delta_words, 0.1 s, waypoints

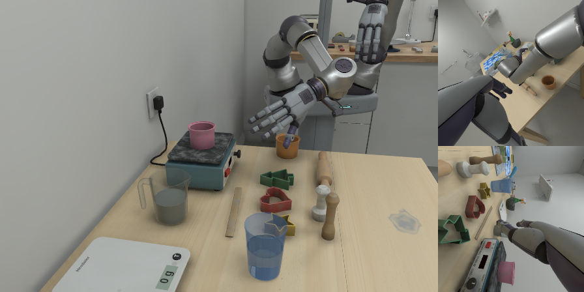R 122 359 905, -76 60 25, -41 -15 -90, 44, tips 81 91 97, 33 153 112, 6 149 130, -18 124 132. L 449 212 1140, 0 100 0, 41 0 91, 106, tips 17 12 136, 28 -115 137, 6 -116 138, -18 -116 134. Camera 514, -1 42 91, 100 2 0

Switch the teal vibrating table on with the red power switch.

R away 1 tipaway 0 close 11t487519488i501506494m500512491r497530482 L right 1
